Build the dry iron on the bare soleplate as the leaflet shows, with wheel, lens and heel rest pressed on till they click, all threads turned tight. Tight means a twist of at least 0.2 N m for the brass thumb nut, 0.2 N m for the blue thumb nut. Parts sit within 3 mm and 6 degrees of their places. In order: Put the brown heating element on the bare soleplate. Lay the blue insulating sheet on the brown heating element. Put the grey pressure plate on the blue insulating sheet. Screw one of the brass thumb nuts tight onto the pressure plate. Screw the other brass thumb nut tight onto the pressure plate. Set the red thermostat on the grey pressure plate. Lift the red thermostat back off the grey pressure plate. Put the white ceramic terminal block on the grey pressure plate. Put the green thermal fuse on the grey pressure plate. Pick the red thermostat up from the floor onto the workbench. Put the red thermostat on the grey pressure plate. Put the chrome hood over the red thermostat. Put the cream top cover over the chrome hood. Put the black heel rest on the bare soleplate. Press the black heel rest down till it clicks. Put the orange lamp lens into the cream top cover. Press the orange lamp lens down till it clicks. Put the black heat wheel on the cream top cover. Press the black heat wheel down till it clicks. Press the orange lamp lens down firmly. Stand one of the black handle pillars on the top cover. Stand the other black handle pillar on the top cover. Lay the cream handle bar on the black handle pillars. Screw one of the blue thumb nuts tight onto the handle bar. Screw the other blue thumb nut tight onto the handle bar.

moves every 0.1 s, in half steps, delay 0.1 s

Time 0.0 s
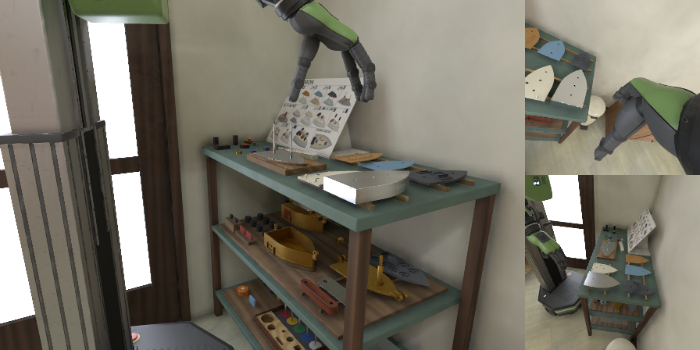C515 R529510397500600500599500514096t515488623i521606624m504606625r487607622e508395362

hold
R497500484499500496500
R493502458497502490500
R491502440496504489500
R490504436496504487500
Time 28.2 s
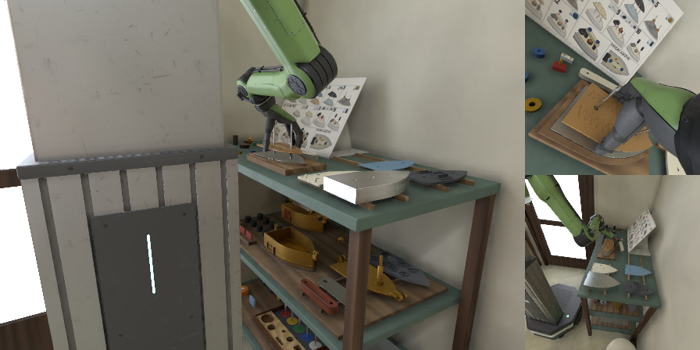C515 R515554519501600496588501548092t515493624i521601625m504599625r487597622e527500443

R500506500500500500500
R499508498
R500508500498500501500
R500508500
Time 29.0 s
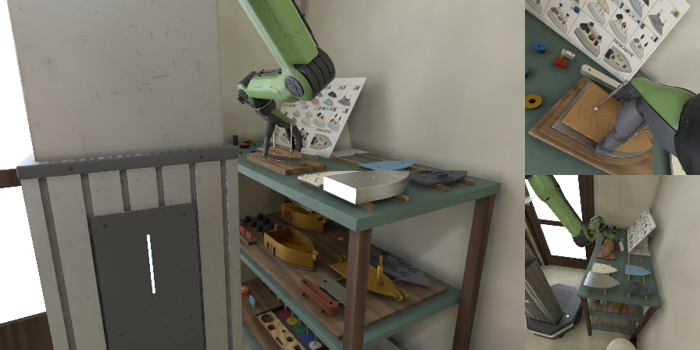C515 R515557519499600496588503548092t515493624i521601625m504599625r487597622e526500442

Rt500511502r501497500
hold
hold
Rt500506501i500497501m500498500r500499500
Rt499500500i500501500m500501500r499500500
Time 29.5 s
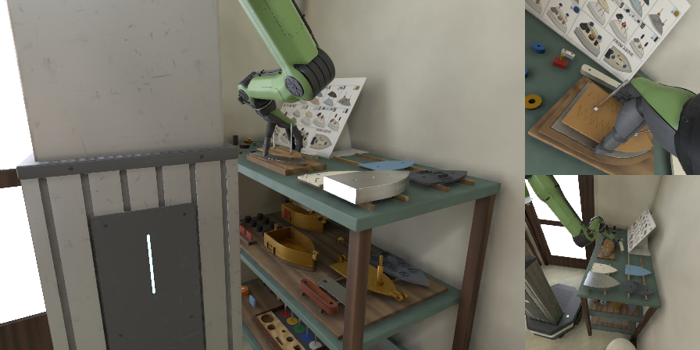C515 R515557519499600496588503548092t515493624i521601625m504599625r487597622e526500442

Rt500499500i500501500m500502500r500502500
Rt500498500i500502500m500503500r500503500
Rt500497499i500503499m500504500r500504500
Rt500496499i500503499m500506500r500508500
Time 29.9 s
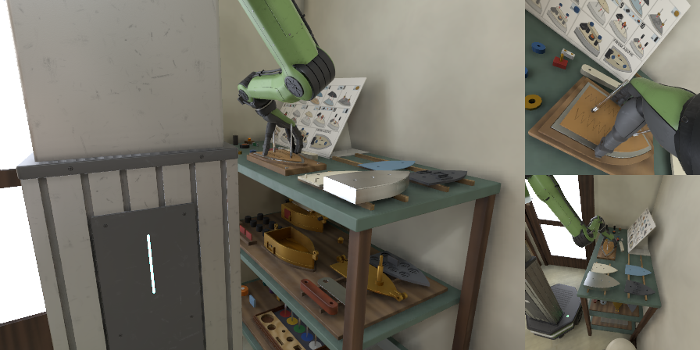C515 R515557519499600496588503548096t515490624i521603625m504602625r487600622e526500442

Rm500504500
Rt500499500
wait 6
R499498498
R499496498
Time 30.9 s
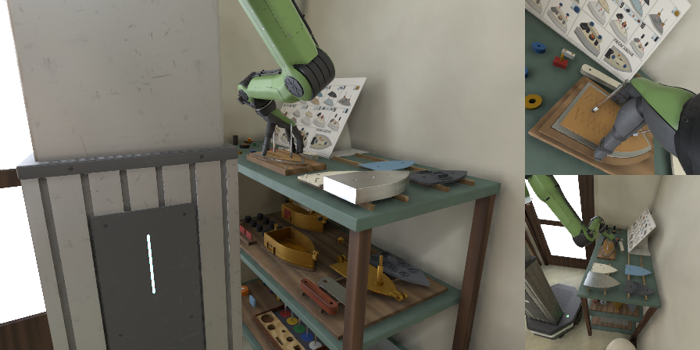C515 R515557519499600496588503548096t515488623i521604625m504606625r487606622e526500442

R500492500499500498500
R500486500
R500480500501500497500
R500474500501500497500
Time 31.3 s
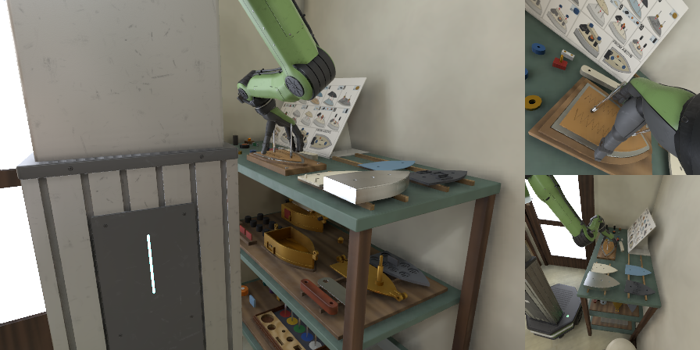C515 R515555519500600496588502548096t515488623i521604625m504606625r487606622e527500443

R500468500501500496500
R498464501501500496500
R497462499503500495500
R497458499503502495500
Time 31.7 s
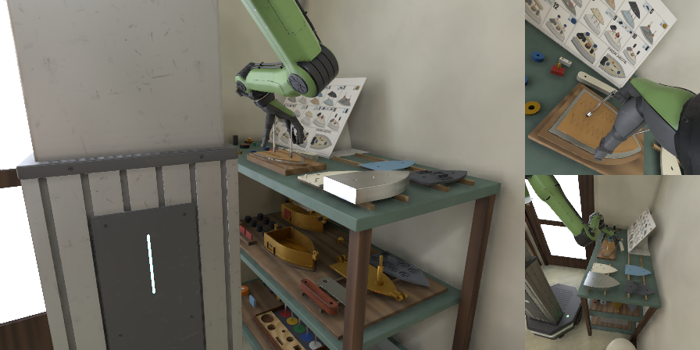C515 R515548519503600497588498548096t515488623i521604625m504606625r487606622e529498444

R500464500501502496500
hold
hold
hold
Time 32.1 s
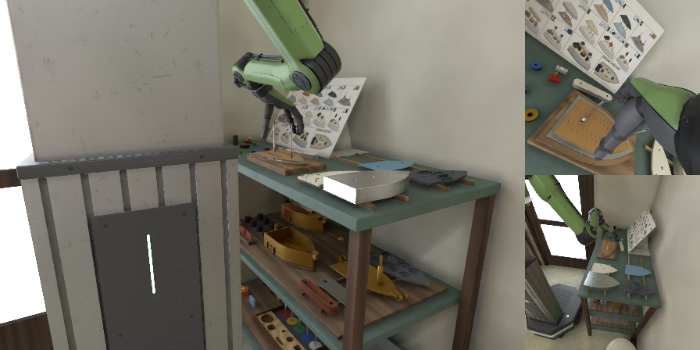C515 R515542519506600498588496547096t515488623i521604625m504606625r487606622e530497445

R539510511506486492500
R579518519512472486500
R601522514516466484500
R602520504513464488500
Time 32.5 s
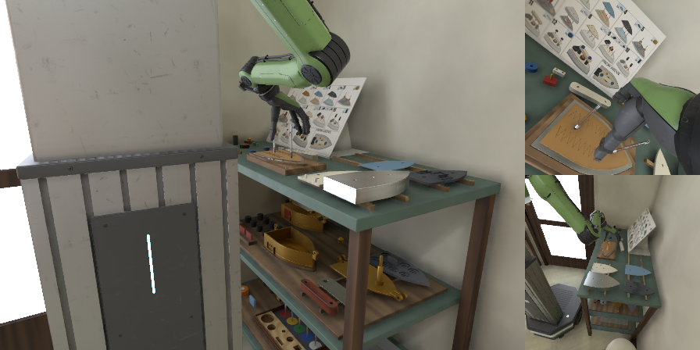C515 R524544521512599502583489555096t515488623i521604625m504606625r487606622e537492443

R599518488507462489500
R595518476500462494500
R589524470492462501500
R581530470485464505500
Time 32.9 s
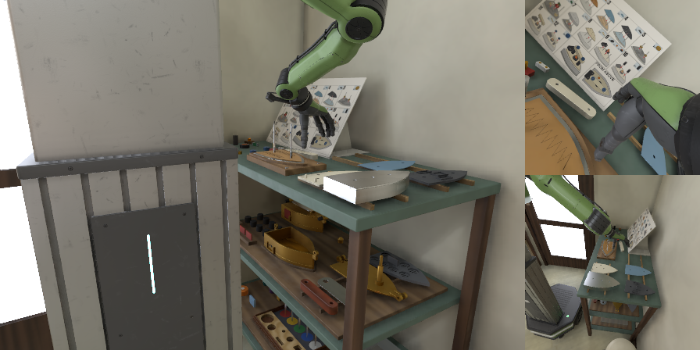C515 R548549519516598512561481577096t515488623i521604625m504606625r487606622e557460443

R571532480481466506500
R562530491483466507500
R554520500487464511500
R549510503488464510500
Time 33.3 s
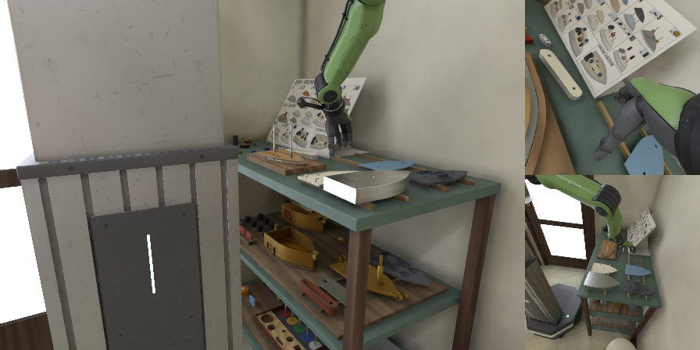C515 R561555516510599504542492590096t515488623i521604625m504606625r487606622e559451447

R545502505493462511500
R544496499493462511500
R545488490495462510500
R545480484497462509500
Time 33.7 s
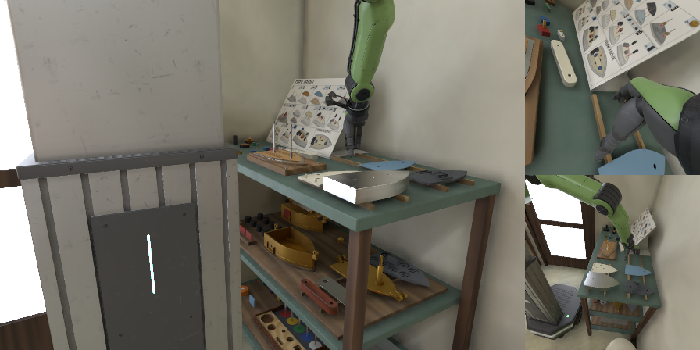C515 R572556516502600498512502599096t515488623i521604625m504606625r487606622e559450449

R546472473499462509500
R545466465499460509500
R545460456501460508500
R544454453502460508500
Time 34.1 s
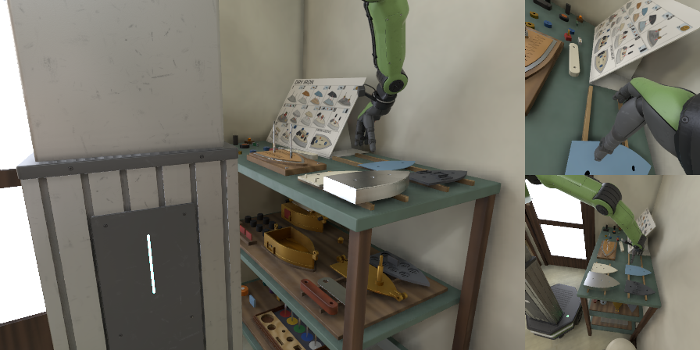C515 R583550509496600496482503598096t515488623i521604625m504606625r487606622e559451448

R541450449504462505500
R536448449504466505500
R527454454503472503500
R518464463503478503500
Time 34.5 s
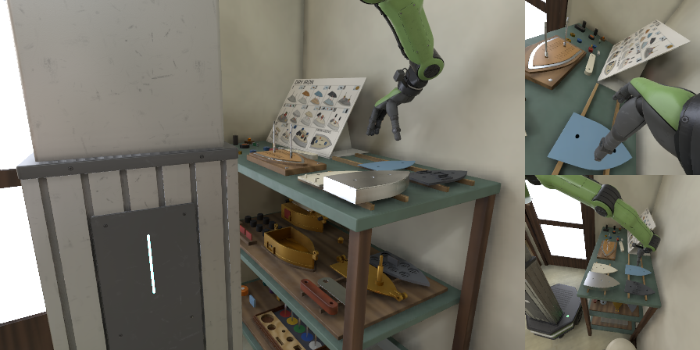C515 R592539499493600498457499590096t515488623i521604625m504606625r487606622e559452447

R509480481
R502492493
R498498501500500500500
R498500501
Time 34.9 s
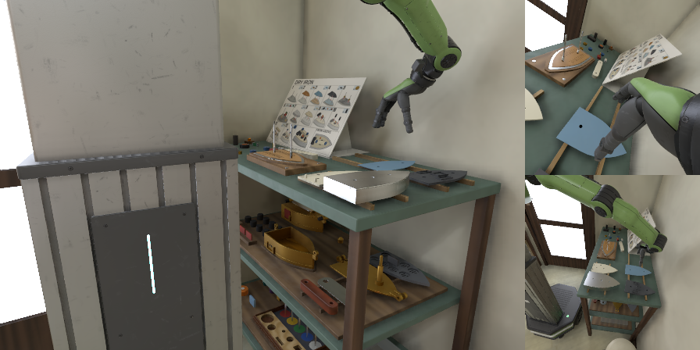C515 R593535495492600499450497587096t515488623i521604625m504606625r487606622e559452446

hold
hold
R497510499e500508500
R498524501e500524500
R500540500e500538500
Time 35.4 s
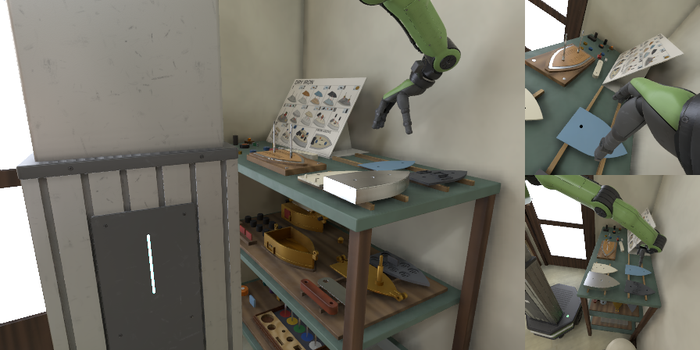C515 R593537495492600499450497587096t515488623i521604625m504606625r487606622e559452446

R503552501e499546498
R502554499e499548498
R502550499e499546498
R500546500e500544500
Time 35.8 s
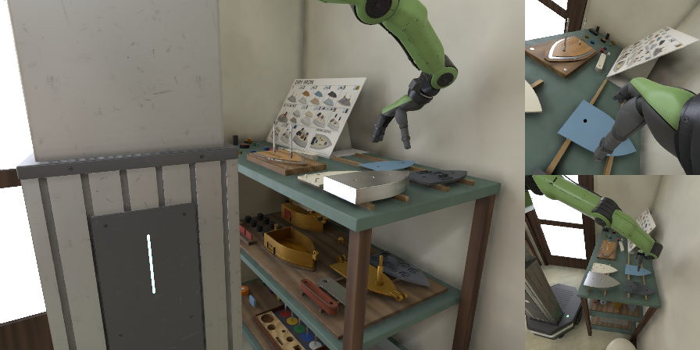C515 R593549495493600499451498587096t515488623i521604625m504606625r487606622e559464446

R501540502e501542502
R501530502e499538504
Re501520502
hold
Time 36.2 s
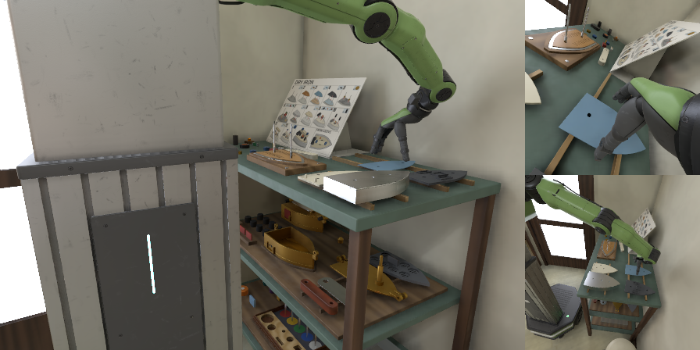C515 R593556495492600499451497587096t515488623i521604625m504606625r487606622e559472446

hold
hold
hold
R499514498499502498500
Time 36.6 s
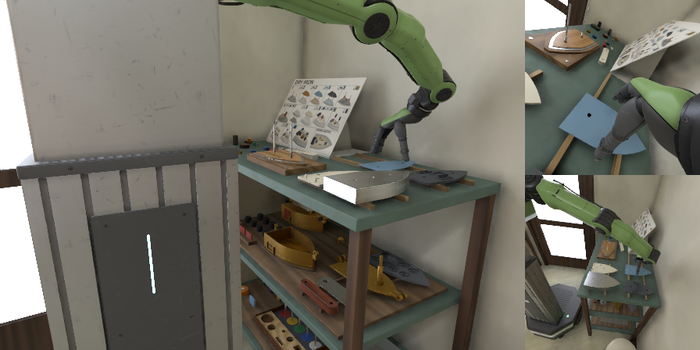C515 R593555495492600499451497587096t515488623i521604625m504606625r487606622e559471446

R497524499501502496500
R497524499502502493500
R500520500503502495500
R500518500501502496500
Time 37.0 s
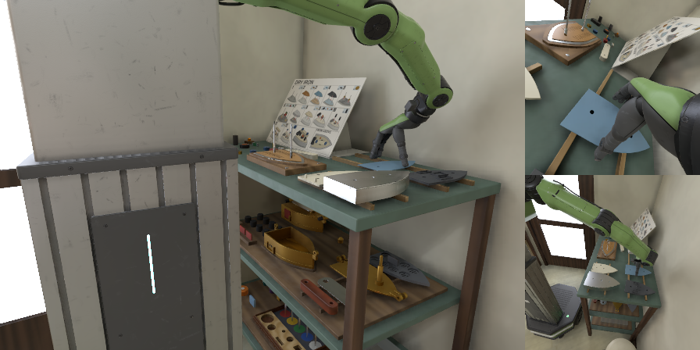C515 R593560495496600500452498588096t515488623i521604625m504606625r487606622e559472445

R498516501501502496500
R500512500501502497500
R500508500
R500506500501500497500
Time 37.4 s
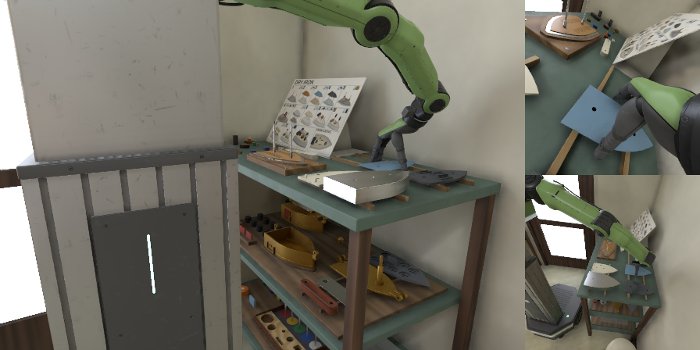C515 R593563495498600501453499588096t515488623i521604625m504606625r487606622e559473444

R500506500t500506501i500496500m500496500r501496500
Ri500495501m500495500r501495500
R499502498500502500500t500507501i500497500m500495500
Rt500503501i500503499m500495500r500495500
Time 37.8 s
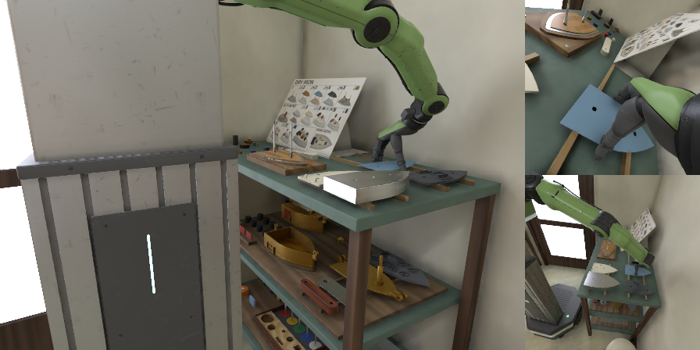C515 R593563495500600501453499588096t514489623i521600626m504602625r488602622e559473444

R500502500m500495500r500495500
Rm500495500r500495500
Rm500499500r500495500
Rt501507502i501500500r500499500
hold
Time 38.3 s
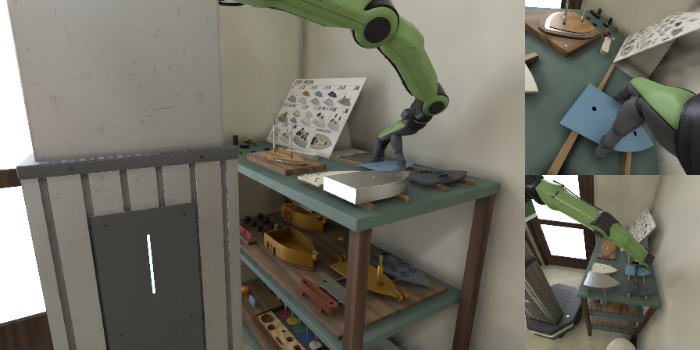C515 R593564495500600501454499589095t515489623i521601626m504598625r488596622e559474444

Rt500506502m500499500
Ri499500500m500498500r500499500
hold
hold
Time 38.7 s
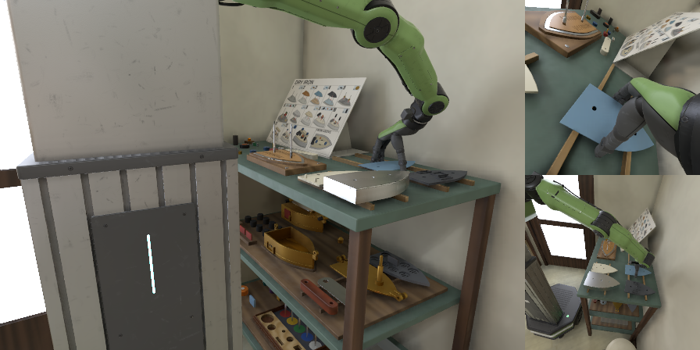C515 R593564495499600501454499589094t515491624i521602626m504598625r488596622e559474444

hold
R497498499
R499494498499498503500
R500494500t499503501i501498500m501498500
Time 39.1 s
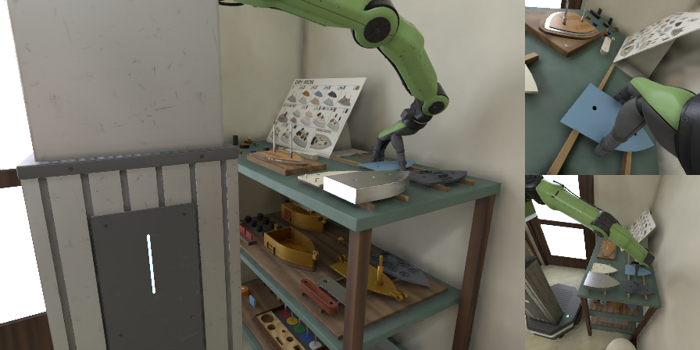C515 R593563495499600501454499589094t515491624i520602625m504598625r488596622e559473444

hold
hold
Rt499505501i500501499
hold
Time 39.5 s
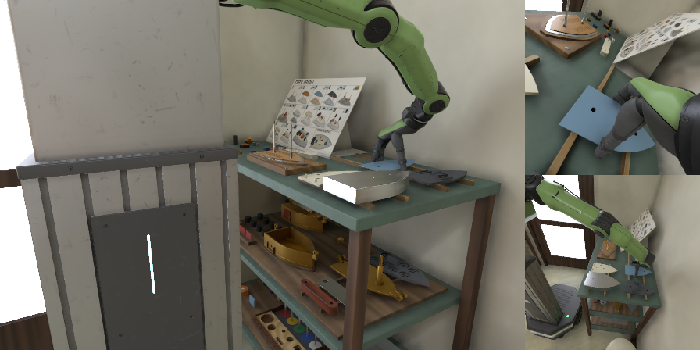C515 R593563495498600500453499588094t514490624i521599626m504598625r488596622e559473444

R499498498
R500492500e500492500
R500482500e500480500
R498468501t501505502e499468498
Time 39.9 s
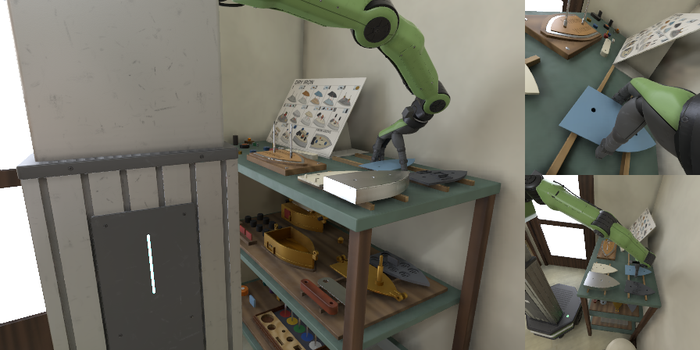C515 R593562495498600500453499588094t514490623i521599626m504598625r488596622e559473444

R497458499e500460500
R497448499e501454502
R499444498e501452502
R499446498t500504501i500503499e501454502
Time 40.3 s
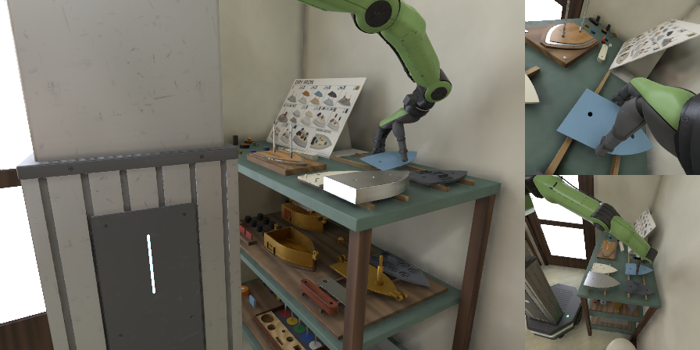C515 R593552495498600500453499588088t515494625i521597627m504597625r488596622e559462444

R497452499e500456500
R496452499t500502499i500502498m500495500r500495500e500456500
R496454499t500500499e500456500
R497452499t500500499m500495500r500495500e500456500
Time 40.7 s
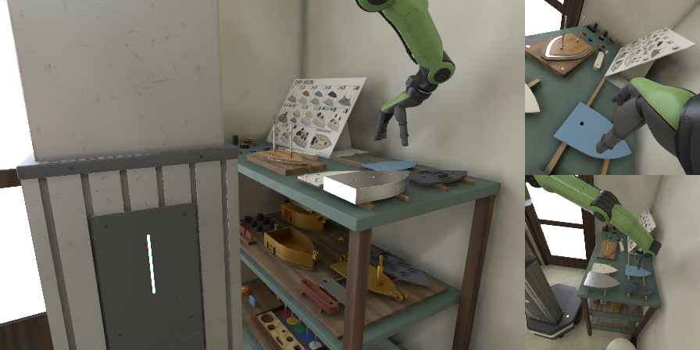C515 R593543495498600500453499588084t515497626i521597627m504596625r488594622e559454444

R497452499t500503499i500504498m499495500r500495500e500456500
R500506500500500500500t500504500m499495500r500495500e501496496
Rt500504500m500495500r500495500e500526500
Rt500505500i500509498m500495500r500495500
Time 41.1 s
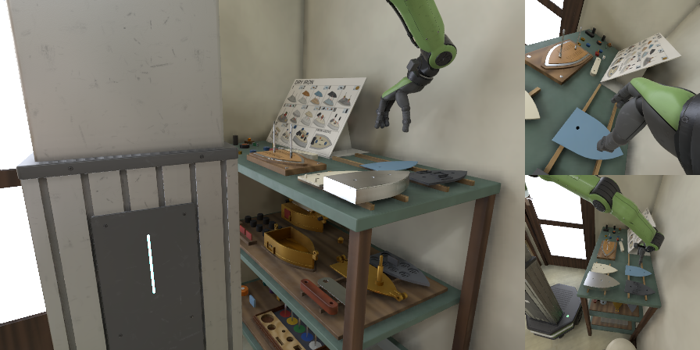C515 R592539495498600500453499588076t515500624i521595627m504588625r488587622e559450444

Rt500505500m500495500r500495500
Rt500505500m500495500r500495500
Rt500505500m500495500r500495500
Rt500505500m500495500r500495500
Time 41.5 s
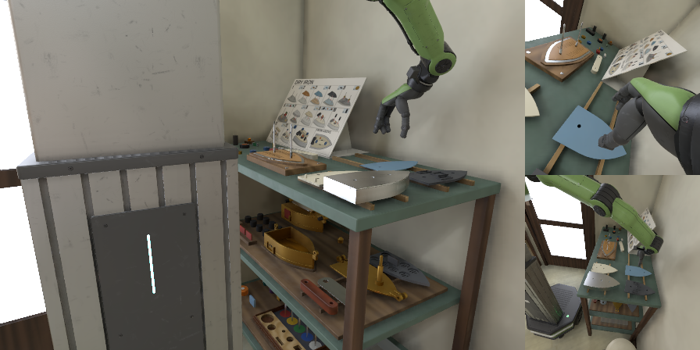C515 R593539495498600500453499588071t515506624i521602626m504582625r488581622e559450444

Rt500494500i500497500m500507500r500509500
Rt500484500i500499500m500522500r500523500
Rt500480498i501505498m500526500r500527500
hold
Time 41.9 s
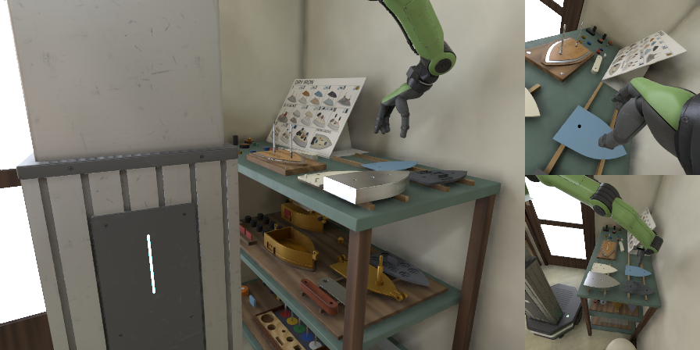C515 R593539495498600500453499588083t515497625i520597627m504594626r488594622e559450444

hold
Ri500506498
Rt500499500
hold
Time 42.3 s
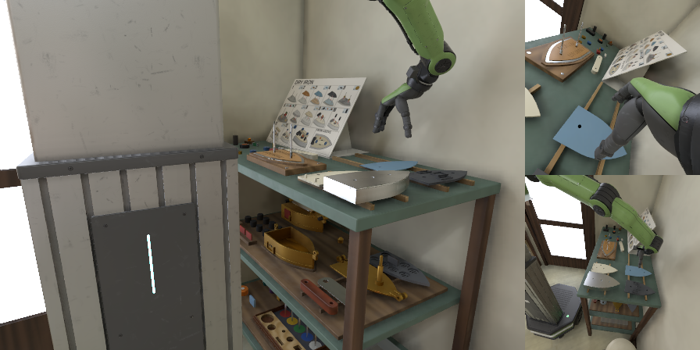C515 R593539495498600500453499588096t515488623i521602625m504606625r488606622e559450444

hold
hold
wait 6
R500498500
R500496500
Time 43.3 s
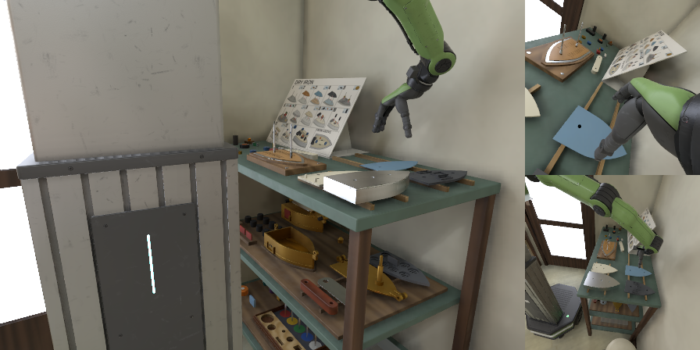C515 R593539495498600500453499588096t515487623i521604625m504606625r488606622e559450444

R498494501
R498490501499498503500
R499484498497498505500
R502478499497498505500
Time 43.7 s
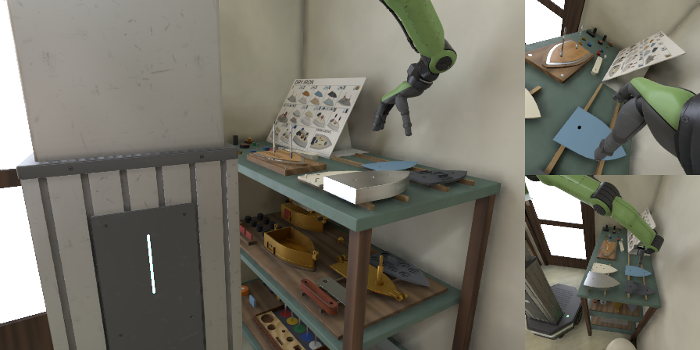C515 R593537495496600499452499588096t515487623i521604625m504606625r488606622e559450445

R501472502498496507500
R500468500498496507500
R500464500498496507500
R500474500
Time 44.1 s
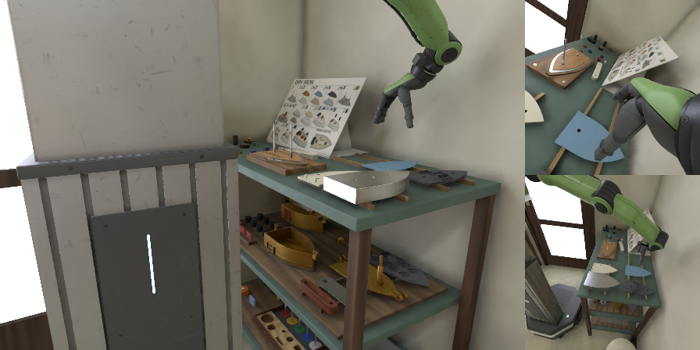C515 R593531495491600498450498587096t515487623i521604625m504606625r488606622e559449447

R500490500499498503500
hold
R500500500500500500500
hold
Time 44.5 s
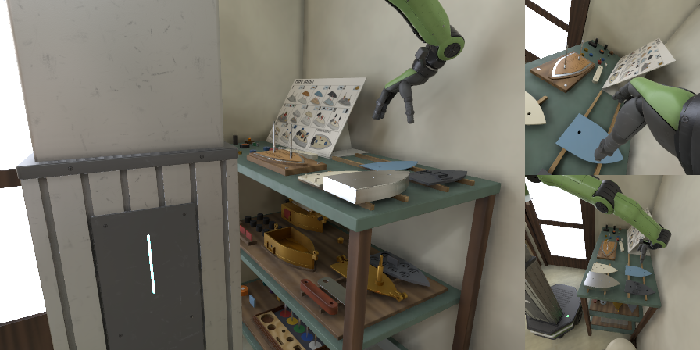C515 R593529495489599497449497586096t515487623i521604625m504606625r488606622e559448448

hold
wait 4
R497502499
R497514499e499510498
R499530498e499528498
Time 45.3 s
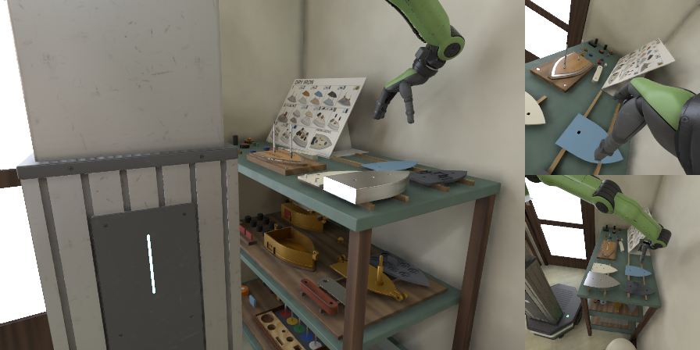C515 R593529495490599497449497586096t515487623i521604625m504606625r488606622e559449448

R500544500e499542498
R501554502e499548498
R501556502e499548498
R500550500e499546498
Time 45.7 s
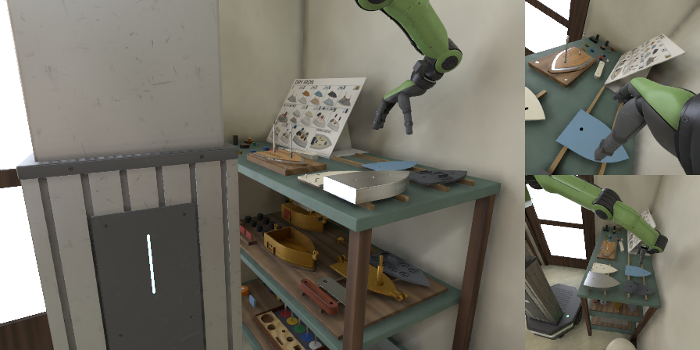C515 R593540495490599497449498586096t515487623i521604625m504606625r488606622e559459447

R503544501e500546500
R503540501e500544500
R503532501e499542504
R501516502
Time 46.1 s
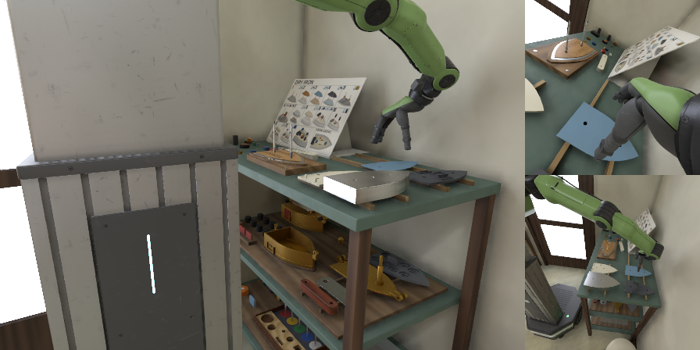C515 R593548495490599497449497586096t515487623i521604625m504606625r488606622e559466447

hold
R497498499
hold
hold
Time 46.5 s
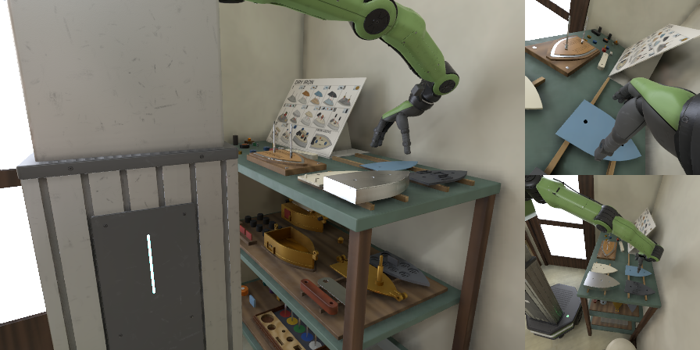C515 R593550495490599497449497586096t515487623i521604625m504606625r488606622e559469448

hold
hold
hold
R505516490501504497500
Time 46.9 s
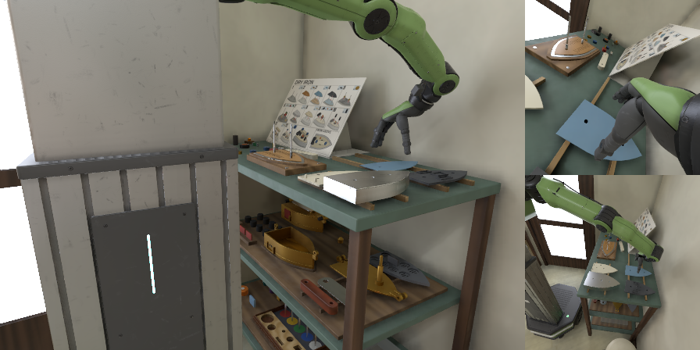C515 R593550495490599497449497586096t515487623i521604625m504606625r488606622e559469448

R511530482503508495500
R508524485
hold
R500500500500500500500
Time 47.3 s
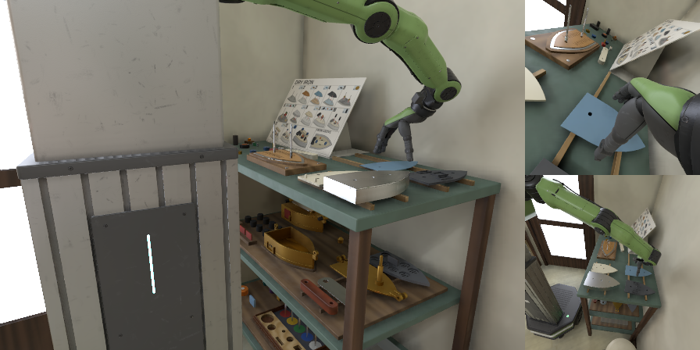C515 R595555493492600499452497588096t515487623i521604625m504606625r488606622e559471445

hold
hold
hold
hold
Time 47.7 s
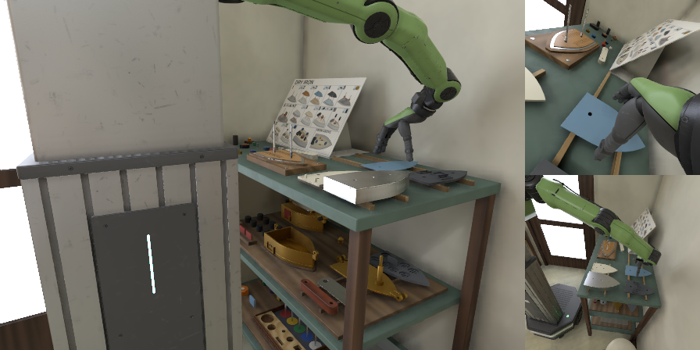C515 R595555493492600499452497588096t515487623i521604625m504606625r488606622e559471445

R497514503501502496500
R495528506502502493500
R495528504502502493500
R499522503503502495500
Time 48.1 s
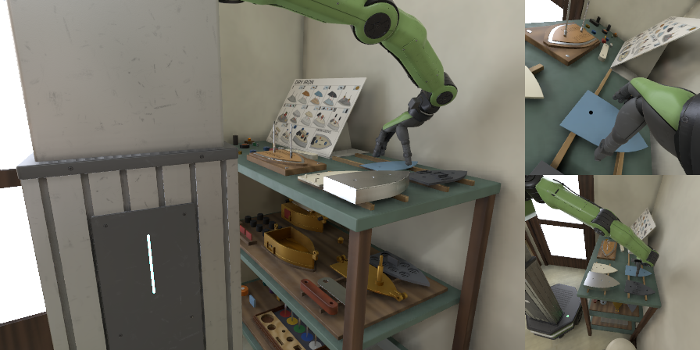C515 R594559493496600500453498588096t515487623i521604625m504606625r488606622e559472444

R498518501503502495500
R500516500501502496500
R500512500501502497500
R500508500
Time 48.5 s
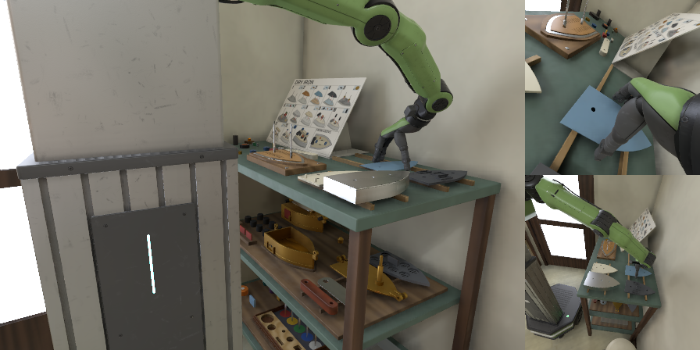C515 R594562494499600501455499589096t515487623i521604625m504606625r488606622e559473443

R500506500502500499500
R500506500501502497500
hold
hold
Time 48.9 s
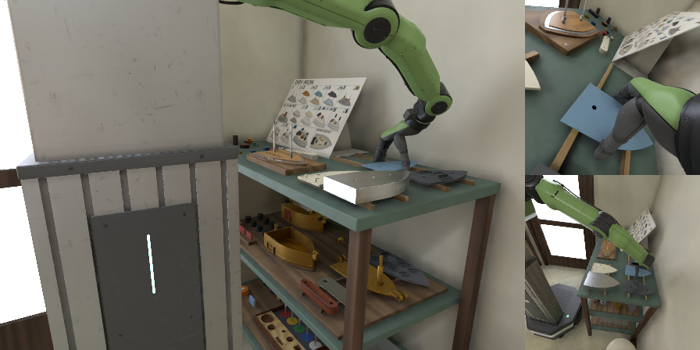C515 R594563494500600502456498590096t515487623i521604625m504606625r488606622e559473442

hold
Rt500510502i500496501m500496500r500496500
Ri500495501m500495500
Rt500509501i500496500m500495500r500496500
Rt500502501i500503499m500495500r500496500
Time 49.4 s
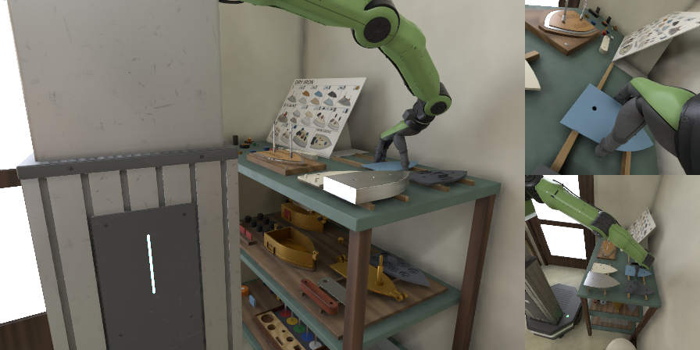C515 R594563494500600502456498590095t515492624i521601626m504602625r488602622e559474442

Rm500495500r500496500
Rm500495500r500496500
Rt500504501i500501500m500499500r500497500
Rt500507501i500499500
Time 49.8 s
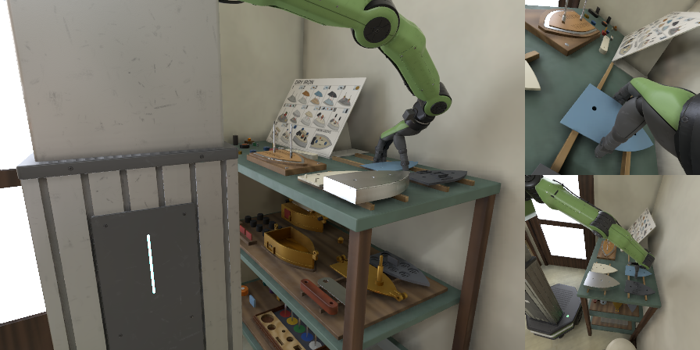C515 R594564494500600502456498590095t515491624i521602625m504599625r488597622e559474442

hold
R498500501t500506501m500498500
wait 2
R500498500
R500496500
